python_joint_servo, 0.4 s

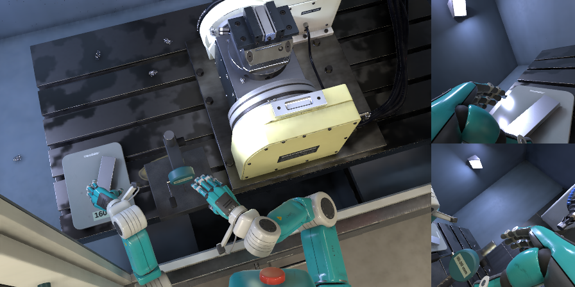R joints 91 15 -46 124 34 -93 55, 364 43 250, 54 34 -77, 69 33 64, 58, tips 10 -3 82, 14 65 83, 2 65 83, -9 65 80, -19 65 70. L joints 52 15 1 96 -9 -85 57, 496 259 96, 57 -11 -81, -49 -84 -23, 58, tips 10 3 82, 14 -65 82, 3 -65 82, -8 -65 80, -18 -65 69. Torso joints 242. Camera 108 91 1200, 36 -11 -93, -28 -96 0
right.servo_j([1.590, 0.269, -0.799, 2.161, 0.600, -1.627, 0.952])
right.gripper.move(0.058)
right.move_thumb(0.010, -0.003, 0.082)
right.move_index(0.014, 0.065, 0.083)
right.move_middle(0.002, 0.065, 0.083)
right.move_ring(-0.009, 0.065, 0.080)
right.move_little(-0.019, 0.065, 0.070)
left.servo_j([0.906, 0.267, 0.020, 1.680, -0.164, -1.476, 1.003])
left.gripper.move(0.058)
left.move_thumb(0.010, 0.003, 0.082)
left.move_index(0.014, -0.065, 0.082)
left.move_middle(0.003, -0.065, 0.082)
left.move_ring(-0.008, -0.065, 0.080)
left.move_little(-0.018, -0.065, 0.069)
torso.move(0.242)

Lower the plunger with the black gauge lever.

right.servo_j([1.592, 0.279, -0.785, 2.173, 0.616, -1.637, 0.950])
right.move_little(-0.019, 0.064, 0.070)
left.servo_j([0.907, 0.267, 0.020, 1.674, -0.164, -1.472, 1.004])
left.move_middle(0.003, -0.065, 0.083)
left.move_ring(-0.008, -0.066, 0.081)
